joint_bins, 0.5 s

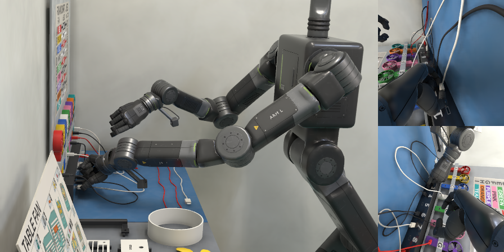R joints 34 29 -33 101 30 -54 -49, 592 -162 144, 72 -26 -65, 35 94 0, 14, tips 17 27 106, 17 67 108, 7 43 75, -9 40 66, -21 39 60. L joints 50 2 -39 41 70 -34 -112, 686 11 23, 76 -3 -65, 5 100 2, 5, tips 18 -32 107, 19 -59 108, 6 -46 62, -10 -44 56, -22 -42 51. Torso joints 339. Base. Camera 610 1599 601, -15 -96 -23, -99 14 6

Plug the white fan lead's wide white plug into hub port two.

128 128 128 127 128 128 128 38 128 128 128 128 128 128 128 128 128 128 128 128 128 128 128 131 125 133 118 137 129 119 0 129 123 123 129 133 123 128 128 128 128 128 128 128 128 128 128 128 128 128
